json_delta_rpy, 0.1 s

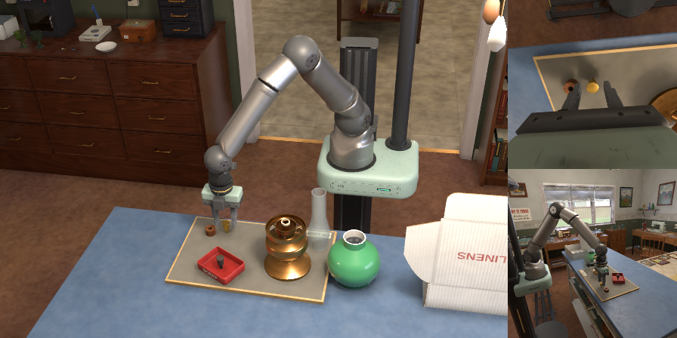R 428 -331 57, 0 0 -100, 1 100 0, 42. Camera 1695 131 1184, -79 -22 -58, -23 97 -7

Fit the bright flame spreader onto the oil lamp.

{"arm": {"position": {"x": 0.0, "y": 0.0, "z": -2.4}}}
